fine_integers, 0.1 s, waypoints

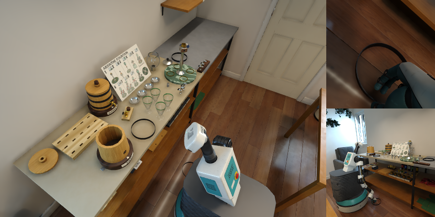R 220 -325 37, -16 5 -99, 98 11 -15, 22, tips 15 28 125, 23 65 125, 6 65 125, -10 40 67, -21 39 60. Base. Camera 158 562 1857, 34 -59 -74, -85 -52 3
22014,-32493,3700,-19955,-22219,1071,2162,1460,2839,12452,2345,6501,12536,613,6501,12511,-993,4033,6651,-2149,3939,5973,0,0,0

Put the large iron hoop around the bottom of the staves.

21876,-32602,3696,-19945,-22210,1078,2170,1458,2782,12455,2366,6522,12583,614,6497,12518,-999,4045,6681,-2129,3950,5974,-14,13,-12
